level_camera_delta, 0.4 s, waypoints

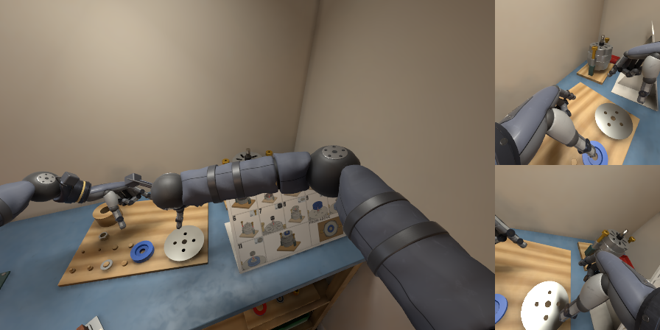R -178 464 395, -18 98 6, 22 -2 98, 69, tips 16 -12 123, 16 101 125, 6 44 74, -10 40 66, -21 39 60. L -338 475 400, 55 81 -20, -35 0 -94, 72, tips 15 12 123, 15 -105 124, 6 -44 74, -10 -40 66, -22 -39 60. Base. Camera 617, 0 60 80, 100 0 0

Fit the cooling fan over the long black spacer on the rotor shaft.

R480501492500496500501t500500500i500504498m500500501r500501500l500500500 L496500498500499500501t500500501i500499500m500500499r500500500l500500500 B500500483
